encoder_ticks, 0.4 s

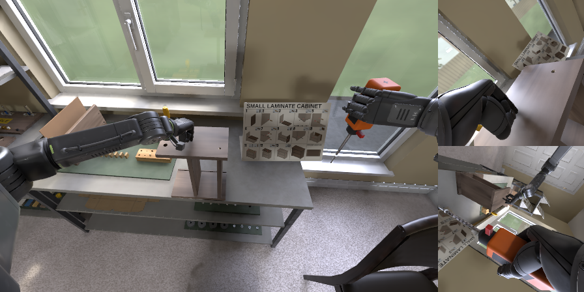R joints 13 102 -12 124 -51 14 70, 504 -294 1266, 94 -2 -34, 0 100 -6, 28, tips 13 16 106, 20 66 109, 4 48 100, -10 47 98, -27 70 93. L joints 72 50 -85 104 43 -43 46, 584 138 1050, 21 -9 -97, -88 41 -23, 0, tips 18 -37 68, 14 -41 105, 5 -37 62, -8 -34 56, -19 -32 51. Torso joints 842. Base. Head 4 47. Camera 125 4 1512, 68 5 -73, 7 -100 0
2200,3214,1907,3464,1466,2204,2844,28,13,16,106,20,66,109,4,48,100,-10,47,98,-27,70,93,2862,2613,1083,3232,2532,1554,2570,0,18,-37,68,14,-41,105,5,-37,62,-8,-34,56,-19,-32,51,842,0,0,2048,2093,2582

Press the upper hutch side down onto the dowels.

2172,3215,1939,3458,1462,2209,2854,13,11,41,102,19,50,108,4,35,92,-9,36,92,-28,71,93,2847,2601,1071,3209,2527,1563,2566,0,18,-37,68,15,-39,104,5,-37,62,-8,-34,56,-19,-32,51,840,0,0,2048,2093,2582
